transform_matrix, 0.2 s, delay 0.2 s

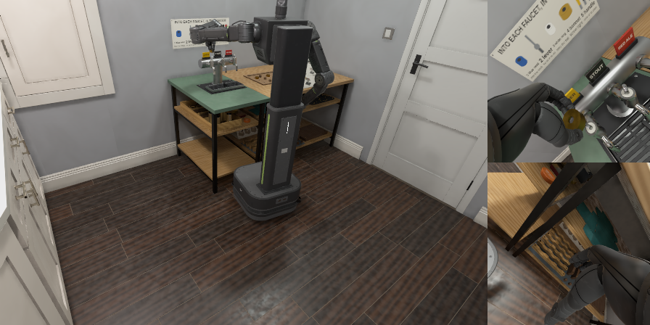R 164 -299 601, -7 -18 -98, 99 13 -10, 81, tips 13 -10 103, 18 89 104, 3 90 105, -11 90 102, -24 88 86. L 617 204 1059, 0 0 -100, -100 -7 0, 29, tips 12 -17 104, 20 -58 105, 6 -59 105, -8 -36 47, -19 -35 43. Base. Camera -1463 990 1515, 74 -39 -55, -44 -90 5
right matrix: -0.150 0.986 -0.072 0.164 0.974 0.134 -0.185 -0.299 -0.173 -0.098 -0.980 0.601; gripper: 0.081; thumb: 0.013 -0.010 0.103; index: 0.018 0.089 0.104; middle: 0.003 0.090 0.105; ring: -0.011 0.090 0.102; little: -0.024 0.088 0.086
left matrix: 0.071 -0.997 0.000 0.617 -0.997 -0.071 -0.001 0.204 0.001 0.000 -1.000 1.059; gripper: 0.029; thumb: 0.012 -0.017 0.104; index: 0.020 -0.058 0.105; middle: 0.006 -0.059 0.105; ring: -0.008 -0.036 0.047; little: -0.019 -0.035 0.043
base: 0.000 0.000 0.000

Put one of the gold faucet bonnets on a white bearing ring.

right matrix: -0.149 0.986 -0.070 0.164 0.974 0.134 -0.185 -0.299 -0.173 -0.096 -0.980 0.601
left matrix: 0.083 -0.997 -0.003 0.619 -0.997 -0.083 -0.002 0.204 0.002 0.003 -1.000 1.056; gripper: 0.015; thumb: 0.015 -0.035 0.100; index: 0.019 -0.049 0.103; middle: 0.006 -0.053 0.103; ring: -0.008 -0.037 0.047; little: -0.018 -0.035 0.044
